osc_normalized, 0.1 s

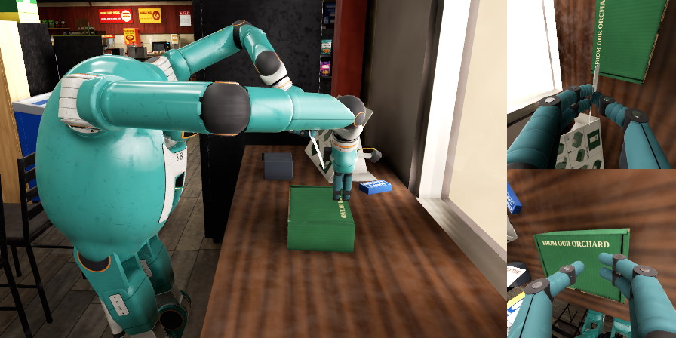R 567 -77 155, 3 40 -91, -5 -91 -41, 20, tips 0 -19 146, 12 18 147, -12 18 147. L 499 128 252, 53 -1 -85, -85 1 -53, 0, tips 0 7 145, 12 -5 147, -12 -7 146. Base. Camera 429 -1026 527, -8 94 -32, 100 8 -1

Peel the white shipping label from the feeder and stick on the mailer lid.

[0.000, 0.000, 0.000, 0.000, 0.000, 0.000, 0.69, 0.000, 0.000, 0.000, 0.000, 0.000, 0.000, 0.000, 0.000, 0.000, 0.052, -0.139, 0.013, 0.006, -0.004, -0.011, 0.99, 0.000, 0.000, 0.000, 0.000, 0.000, 0.000, 0.000, 0.000, 0.000, 0.000, 0.000, 0.000]
